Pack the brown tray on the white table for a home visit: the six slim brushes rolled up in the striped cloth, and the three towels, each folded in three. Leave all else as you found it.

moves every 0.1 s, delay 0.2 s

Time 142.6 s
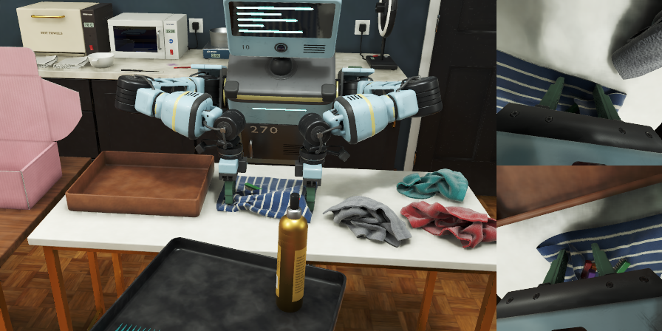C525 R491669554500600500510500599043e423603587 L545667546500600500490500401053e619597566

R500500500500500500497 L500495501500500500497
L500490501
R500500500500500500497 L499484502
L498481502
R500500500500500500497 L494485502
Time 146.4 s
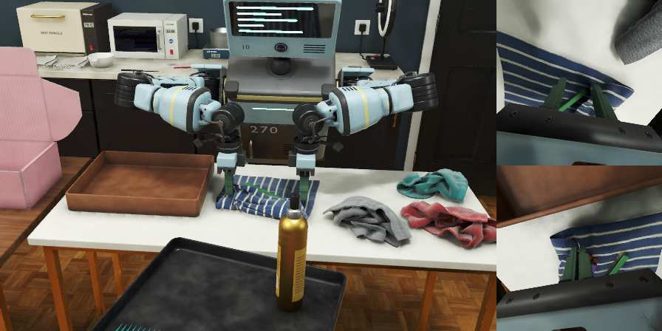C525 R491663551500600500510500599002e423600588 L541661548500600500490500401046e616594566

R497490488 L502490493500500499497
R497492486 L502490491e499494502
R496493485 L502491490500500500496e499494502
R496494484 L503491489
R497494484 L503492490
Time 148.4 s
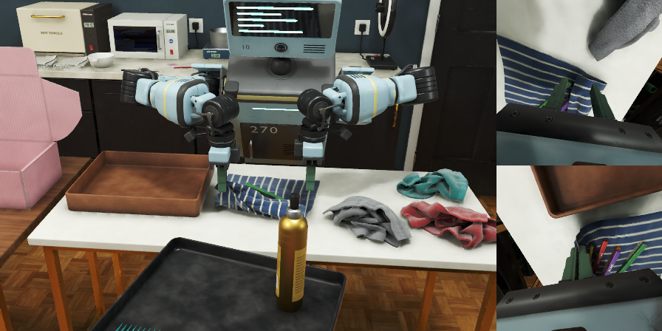C525 R487653536500600500510500599002e427598586 L544649539500600500489500401041e615590568

hold
hold
R500500498
R499501496
R498502492
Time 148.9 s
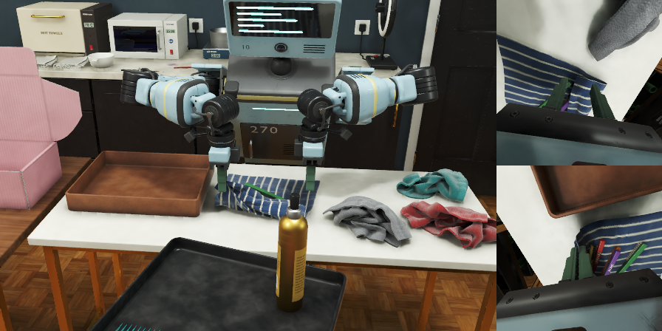C525 R487653536500600500510500599002e427598586 L544649539500600500489500401041e615590568

R498503489
R498503486
R497503484e507501496
R496504484e507501496
R497505484499500500500e508502495
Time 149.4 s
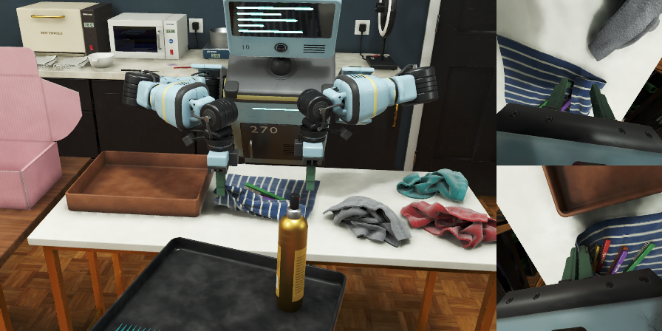C525 R486654532500600501510499599002e429599584 L544649539500600500489500401041e615590568

R497507484
R497509485
R497511486
R497511487
R497511487
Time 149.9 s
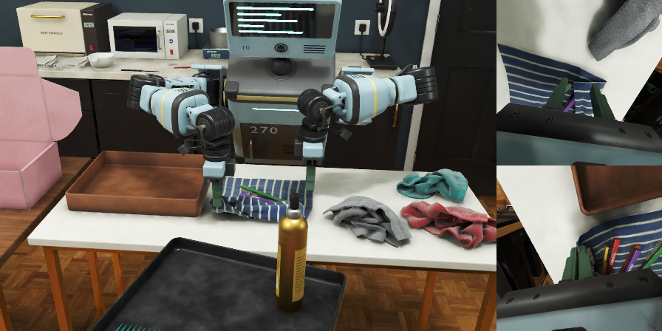C525 R484658523500600500510500599002e433601582 L544649539500600500489500401041e615590568

R498511487
R498510489
R498509491
R499506493
R499504495
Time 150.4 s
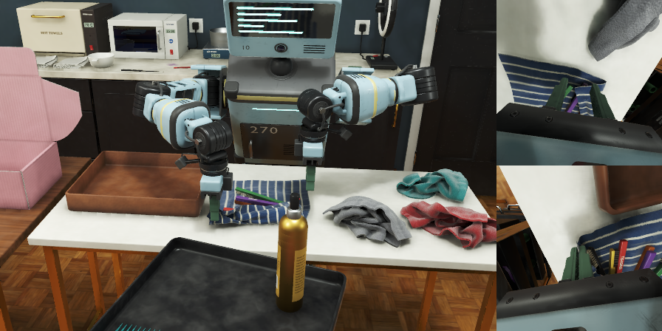C525 R483664517500600500510500599002e437606579 L544649539500600500489500401041e615590568

hold
hold
hold
hold
hold
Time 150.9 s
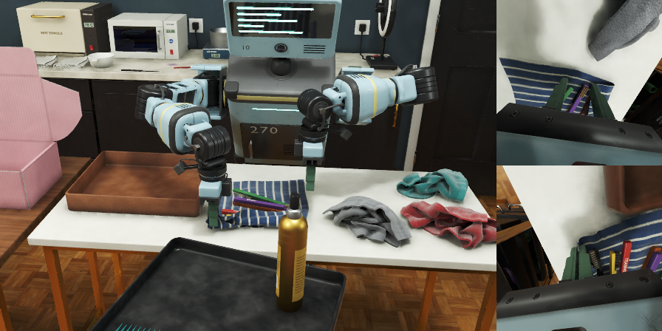C525 R482666515500600500510500599002e438607578 L544649539500600500489500401041e615590568

hold
hold
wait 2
L499501505500500500497
L499502510500499500500
L498502518500498500500
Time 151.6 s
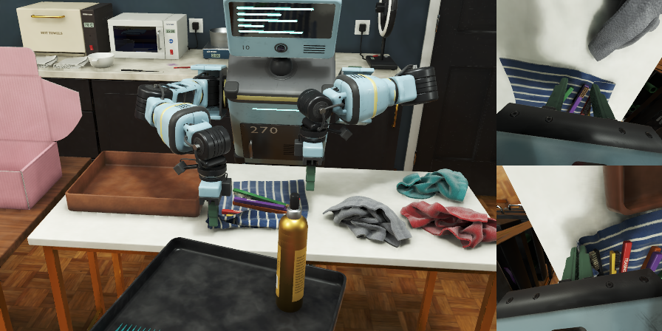C525 R482665515500600500510500599002e438607578 L544649539500600500490500401040e615590568

L497503526500497500497e505494504
L496504534500497500500e504491505
L496505539500496500500
L496506541501496500500
L495506541501496500497e501505498
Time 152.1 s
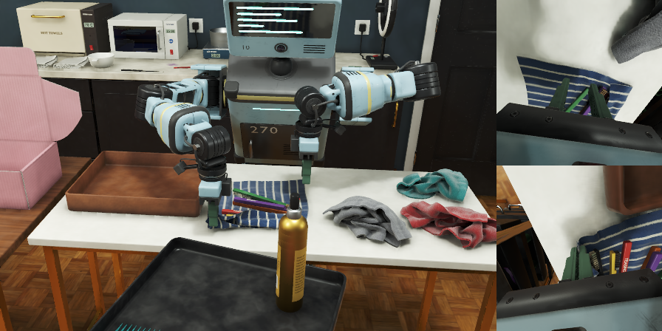C525 R482665515500600500510500599002e438607578 L542651553500600499494499400035e617588569

L495508539500497500500e499508496
L496510535500497500500e496504497
L496513529e494500498
L496516523501498500500e493501497
L497518516e493504496
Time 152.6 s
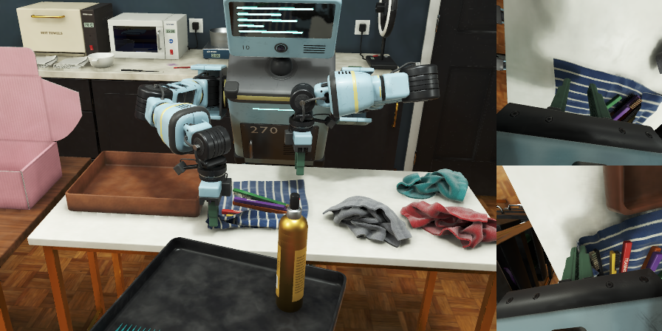C525 R482665515500600500510500599002e438607578 L540656573500600499501499400032e617589569

L498518511
L499516507
L499514505
L499512502
L500510501
